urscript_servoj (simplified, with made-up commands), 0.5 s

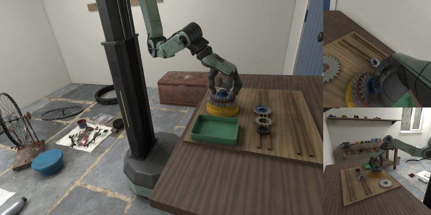R joints 43 10 102 22 -81 -35, 521 -293 947, 0 0 -100, 99 -10 0, 55, tips 19 19 149, 31 94 150, 8 92 150, -13 49 79. Torso joints 766. Base. Camera 598 -1046 1298, -38 79 -48, 92 37 -12
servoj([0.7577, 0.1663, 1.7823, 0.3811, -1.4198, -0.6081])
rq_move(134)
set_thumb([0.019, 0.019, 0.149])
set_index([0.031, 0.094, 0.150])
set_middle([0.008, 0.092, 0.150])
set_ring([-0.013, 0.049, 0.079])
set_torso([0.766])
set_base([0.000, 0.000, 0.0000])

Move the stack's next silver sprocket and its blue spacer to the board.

servoj([0.7575, 0.1659, 1.7790, 0.3812, -1.4174, -0.6089])
rq_move(171)
set_thumb([0.020, 0.029, 0.148])
set_index([0.031, 0.088, 0.150])
set_middle([0.008, 0.087, 0.149])
set_ring([-0.013, 0.049, 0.073])
set_base([0.000, 0.000, -0.0001])
